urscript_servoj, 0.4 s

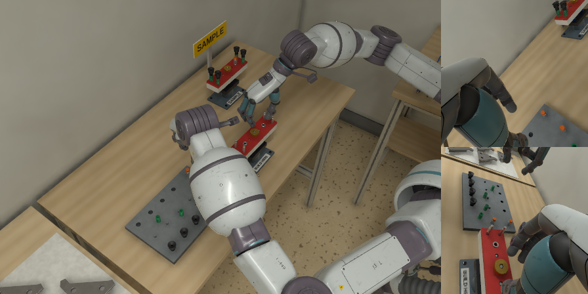R joints 127 13 -70 97 82 -74 19, 675 237 193, 0 1 -100, 42 91 1, 38, tips 21 29 153, 34 88 155, 9 87 155. L joints -17 99 74 100 97 -74 5, 697 519 235, -1 -1 -100, -96 26 1, 23, tips 21 -27 153, 22 -88 155, 9 -55 93. Torso joints 284. Camera 92 997 1123, 47 -47 -75, -71 -71 0
servoj([2.2133, 0.2308, -1.2192, 1.6905, 1.4280, -1.2995, 0.3293]) # right
rq_move(174) # right
set_thumb([0.021, 0.029, 0.153]) # right
set_index([0.034, 0.088, 0.155]) # right
set_middle([0.009, 0.087, 0.155]) # right
servoj([-0.2904, 1.7349, 1.2974, 1.7368, 1.6973, -1.2832, 0.0814]) # left
rq_move(205) # left
set_thumb([0.021, -0.027, 0.153]) # left
set_index([0.022, -0.088, 0.155]) # left
set_middle([0.009, -0.055, 0.093]) # left
set_torso([0.284])

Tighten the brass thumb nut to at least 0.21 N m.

servoj([2.1797, 0.1969, -1.2308, 1.6679, 1.4100, -1.2685, 0.2774]) # right
rq_move(173) # right
set_index([0.034, 0.087, 0.155]) # right
set_middle([0.009, 0.087, 0.154]) # right
servoj([-0.2780, 1.7347, 1.2892, 1.6542, 1.7339, -1.2999, -0.0307]) # left
set_thumb([0.022, -0.028, 0.153]) # left
set_middle([0.008, -0.055, 0.093]) # left
